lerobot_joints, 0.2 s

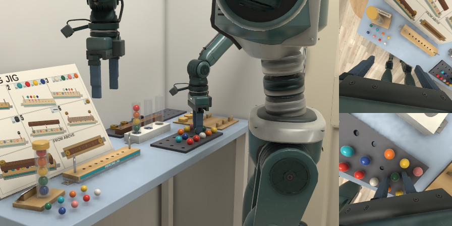R joints 22 83 -72 118 54 -52 24, 246 -379 27, 0 0 -100, 39 -92 0, 35. L joints 107 35 -115 114 -83 71 -105, 399 122 250, 0 0 -100, 0 -100 0, 110. Torso joints 507. Base. Camera 48 1101 431, 19 -95 -23, -98 -20 0
{"right_j1.pos": 21.7, "right_j2.pos": 82.7, "right_j3.pos": -71.9, "right_j4.pos": 117.8, "right_j5.pos": 54.4, "right_j6.pos": -51.8, "right_j7.pos": 23.6, "right_grip.pos": 32, "left_j1.pos": 107.3, "left_j2.pos": 34.9, "left_j3.pos": -114.7, "left_j4.pos": 114.1, "left_j5.pos": -82.6, "left_j6.pos": 71.2, "left_j7.pos": -105.0, "left_grip.pos": 100, "t1.pos": 506.7, "forward.pos": 0.0, "left.pos": 0.0, "turn_left.pos": 0.0}

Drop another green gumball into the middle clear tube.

{"right_j1.pos": 21.7, "right_j2.pos": 82.7, "right_j3.pos": -71.9, "right_j4.pos": 117.8, "right_j5.pos": 54.4, "right_j6.pos": -51.8, "right_j7.pos": 23.1, "right_grip.pos": 16, "left_j1.pos": 107.3, "left_j2.pos": 34.9, "left_j3.pos": -114.7, "left_j4.pos": 114.1, "left_j5.pos": -82.6, "left_j6.pos": 71.2, "left_j7.pos": -105.0, "left_grip.pos": 100, "t1.pos": 506.7, "forward.pos": -0.1, "left.pos": -0.1, "turn_left.pos": 0.0}
